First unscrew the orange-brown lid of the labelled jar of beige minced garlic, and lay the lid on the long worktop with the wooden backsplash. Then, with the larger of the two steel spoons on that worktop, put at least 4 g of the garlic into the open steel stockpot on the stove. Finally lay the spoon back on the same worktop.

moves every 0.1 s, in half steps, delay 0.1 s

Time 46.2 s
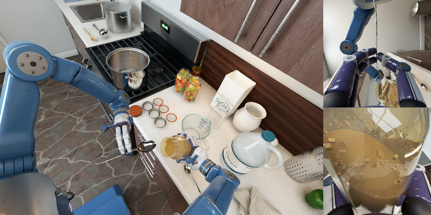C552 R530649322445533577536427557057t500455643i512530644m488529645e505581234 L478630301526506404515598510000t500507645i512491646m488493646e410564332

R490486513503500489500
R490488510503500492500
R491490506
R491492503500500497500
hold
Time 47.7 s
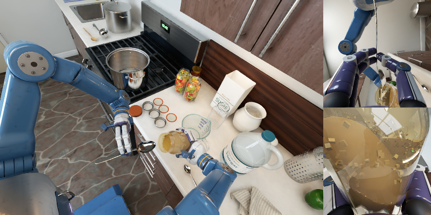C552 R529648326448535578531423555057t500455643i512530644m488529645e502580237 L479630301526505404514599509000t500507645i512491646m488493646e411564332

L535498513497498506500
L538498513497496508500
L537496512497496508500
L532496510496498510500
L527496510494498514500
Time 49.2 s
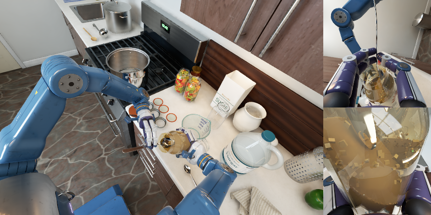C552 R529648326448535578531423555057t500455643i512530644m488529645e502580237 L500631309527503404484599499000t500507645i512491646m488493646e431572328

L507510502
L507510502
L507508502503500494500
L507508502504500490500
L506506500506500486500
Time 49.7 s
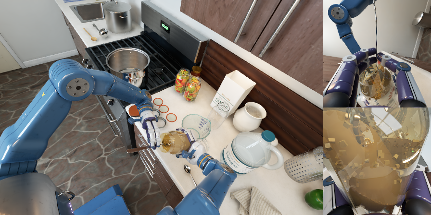C552 R529648326448535578531423555057t500455643i512530644m488529645e502580237 L503634310527503404485599499000t500507645i512491646m488493646e435576328

L503504500506500486500
L499500499506498483500
L492498497507498482500t500491495
L490496496507500482500
L490496496507500482500
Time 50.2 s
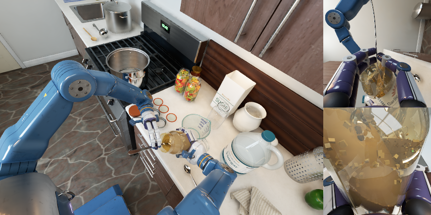C552 R529648326448535578531423555057t500455643i512530644m488529645e502580237 L504636310527504404499600504000t500507645i512491646m488494646e436577329

L490496496507500482500
L492496497507500482500
L492494497507500482500
L490494496506500483500
L486494494505498485500
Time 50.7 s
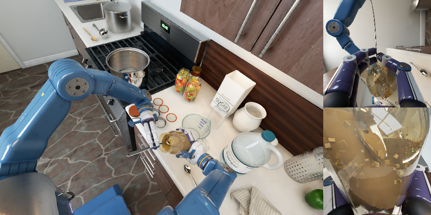C552 R529648326448535578531423555057t500455643i512530644m488529645e502580237 L503635310528506404515598510000t500507644i512491646m488494646e434575328

L483492491504500487500
L476490490503500492500
L469488488503500494500
L462490487
L459488484
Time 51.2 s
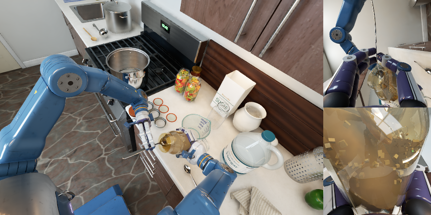C552 R529648326448535578531423555057t500455643i512530644m488529645e502580237 L498634308529506404523596513000t500507644i512491646m488494646e431572329

L465490487
L472490488
L483494494
hold
hold
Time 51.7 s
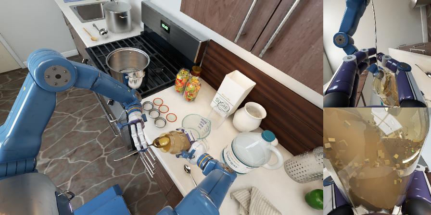C552 R529648326448535578531423555057t500455643i512530644m488529645e502580237 L492632306529506404523596513000t500507644i512491646m488494646e424568329

hold
hold
hold
hold
hold
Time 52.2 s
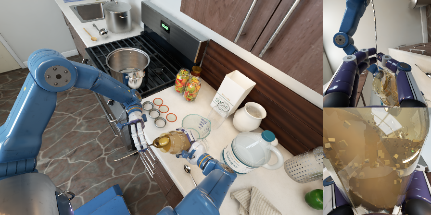C552 R529648326448535578531423555057t500455643i512530644m488529645e502580237 L492632306528506404523596513000t500507644i512491646m488494646e424569329

hold
L490496496
L485496493
L475496491501500499500
L466494488
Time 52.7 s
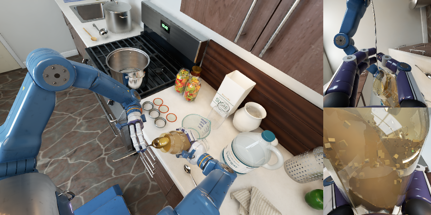C552 R529648326448535578531423555057t500455643i512530644m488529645e502580237 L491632305528506404523596513000t500507644i512491646m488494646e424568329

L458492485501500496500
L454492484
R496496490497500503500 L459492489501498496500
R496500482496500507500 L469492499501496499500
R499508470494500514500 L483492517501492499500
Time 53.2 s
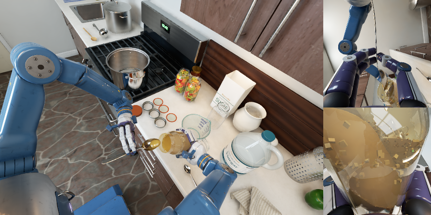C552 R529648325447535578532424556057t500455643i512530644m488529645e502580237 L482631302529506405526596514000t500507644i512491646m488494646e414565332

R502512462491500520500 L497490531501488499500
R504516452488500525500 L511490543500484500500
R505518448488500528500 L519490551501482501500
R504520446488500531500 L526488561501476501500
R502518448488500531500 L534486570500470500500t500491496i500510496m500507497
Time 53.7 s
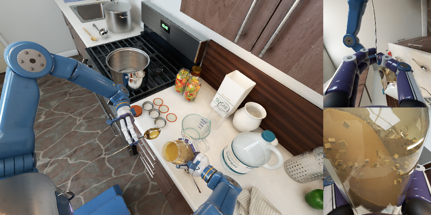C552 R531653315441529575547436561057t500455643i512530644m488529645e509583232 L485629313541506409524596517000t500507644i512491646m488494646e405567337

R497514453488500528500 L544484580500462500500
R492510460490500527500 L551484590500456500500
R488508467488500525500 L553482596500450500500
R486506469488500525500 L553482599500448500500
R485502473490500524500 L545482598501450499500
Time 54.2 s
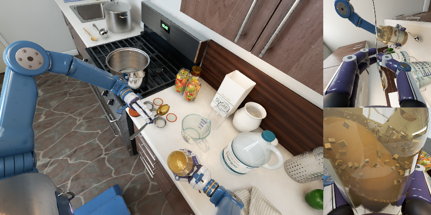C552 R530657305435520573561456566057t500455643i512530644m488529645e515587227 L499626335570506429516596524000t500507644i512491646m488494646e399571342

R485502473491500525500 L539482604501448499500
R485502473491498525500 L529484608500446500500
R486504471488498525500 L522484612500444500500
R485504473490500524500 L519486612500446500500
R484504471490500524500 L518486613501446501500
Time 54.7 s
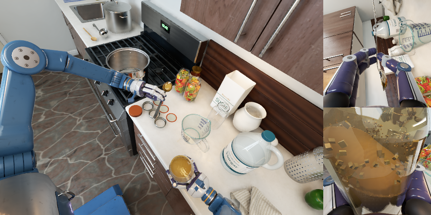C552 R527658299431510572568477569057t500455643i512530644m488529645e518590225 L510623364594506465505596529000t500507644i512491646m488494646e395573345

R486504474491500522500 L512488611501446501500
R489502477491500520500 L502488612501444501500
R490500484493500513500 L488490612500444500500
R492498489496500507500 L474490608500444500500
L463492608500444500500
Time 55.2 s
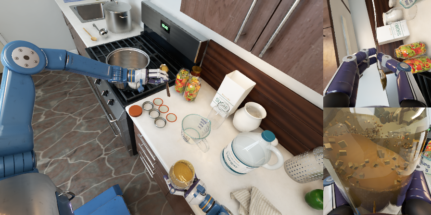C552 R525660294430503572571493570057t500455643i512530644m488529645e520592223 L513621393599506509492596528000t500507644i512491646m488494646e394574345

R494496494 L454494608501442501500
L451496605501444501500
L450496601501444501500
L443496594501444501500
L433496584501444501500
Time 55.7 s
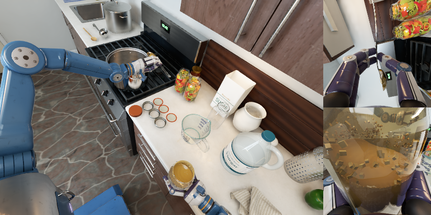C552 R525660294430502572571494570057t500455643i512530644m488529645e521593222 L503620422584506554480596521000t500507644i512491646m488494646e393575346

L422494572501444501500
L411494563501442501500
L407496556501444501500
L406496555501444501500
L413498551500448500500
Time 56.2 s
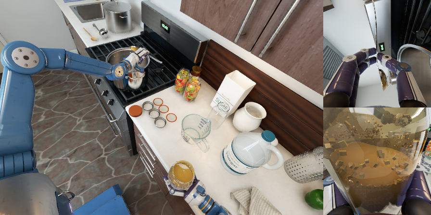C552 R525660294430502572571494570057t500455643i512530644m488529645e521593223 L484620441551506586473596510000t500507644i512491646m488494646e393575346

L423496541500454500500
L440496530500466503500
L459496518500476503500
L474496508
hold
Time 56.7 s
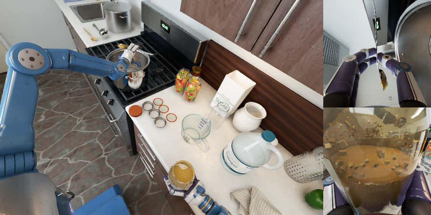C552 R525660294430502572571494570057t500455643i512530644m488529645e521593223 L470620450524506597471596501000t500507644i512491646m488494646e396575346

hold
hold
hold
hold
L489496497
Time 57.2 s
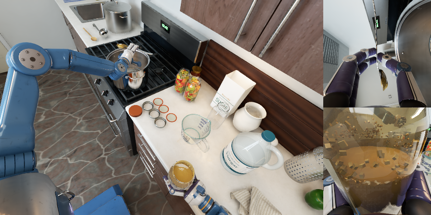C552 R525660294430502572571494570057t500455643i512530644m488529645e521593223 L470620450524506597471596501000t500507644i512491646m488494646e396575346

hold
hold
hold
hold
hold
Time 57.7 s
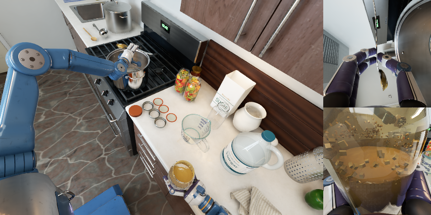C552 R525660294430502572571494570057t500455643i512530644m488529645e521593223 L469620450524506597471596501000t500507644i512492646m488494646e396575346

L490496498499498490500
L490498498496498476500
L490500498492498457500
L489504497491500442500
L489504497489500430500
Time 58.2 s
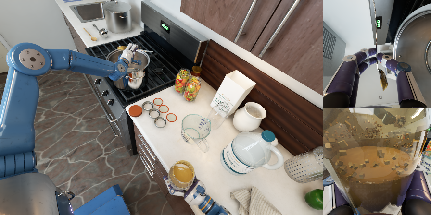C552 R525660294430502572571494570057t500455643i512530644m488529645e521593223 L470620450524505597492600497000t500507644i512492646m488494646e396576346

L489504497489500428500
L490504498487498426500
L490504498487498423500
L490502498489498425500
L492504497489500425500
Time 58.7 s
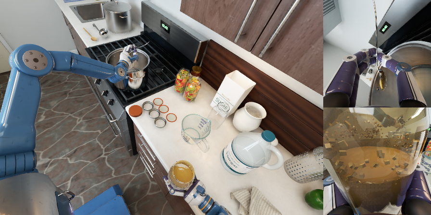C552 R525660294430502572571494570057t500455643i512530644m488529645e521593223 L469622450526500597553584486000t500507644i512492646m488494646e396578348

L492506497487500426500
L490504498489500428500
L490502498489498430500
L492502497490498440500
L492500497492500457500
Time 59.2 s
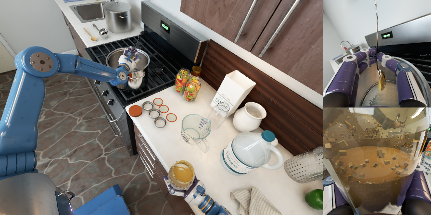C552 R525660294430502572571494570057t500455643i512530644m488529645e521592223 L469624450524495597592533479000t500507644i512492646m488493646e399580349

L490498498496500476500
L487498498497498489500
L489496497
L492496497500500500500
hold
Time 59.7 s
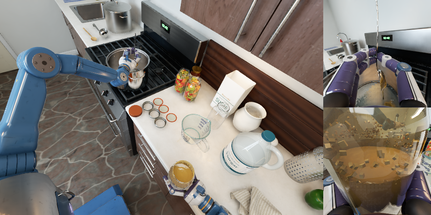C552 R525660294430502572571494570057t500455643i512530644m488529645e521593223 L469625450523494597596517479000t500507644i512492646m488493646e400580349

hold
hold
hold
hold
hold
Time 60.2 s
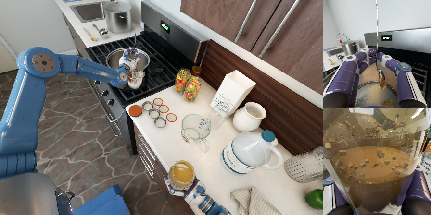C552 R525660294430502572571494570057t500455643i512530644m488529645e521593223 L470625450523494597596517478000t500507644i512492646m488493646e400580349

hold
hold
hold
hold
hold
